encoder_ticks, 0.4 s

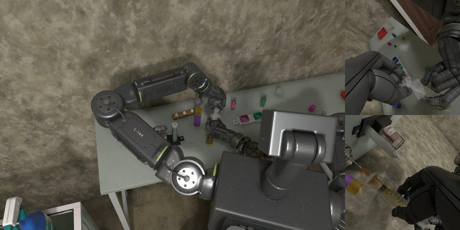R joints 86 11 -115 122 -33 -55 24, 407 179 1050, 90 43 1, -43 90 1, 12, tips 10 25 105, 20 49 105, 3 49 105, -9 36 47, -18 35 43. L joints 127 69 -115 125 114 -55 -14, 414 180 1110, 0 0 -100, -43 90 0, 2, tips 13 -33 103, 17 -54 105, 5 -41 104, -9 -36 47, -18 -35 43. Torso joints 742. Base. Camera -278 166 1902, 61 16 -78, 25 -97 0
3025,2176,739,3433,1673,1423,2327,12,10,25,105,20,49,105,3,49,105,-9,36,47,-18,35,43,3496,2833,741,3469,3350,1420,1887,2,13,-33,103,17,-54,105,5,-41,104,-9,-36,47,-18,-35,43,742,0,0,2048

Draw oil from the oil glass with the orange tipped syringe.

3022,2175,735,3431,1673,1423,2326,0,22,69,78,14,22,90,4,38,100,-9,36,47,-18,35,43,3504,2827,750,3461,3362,1408,1889,1,16,-58,90,17,-33,97,5,-39,103,-9,-36,47,-18,-35,42,742,0,0,2048
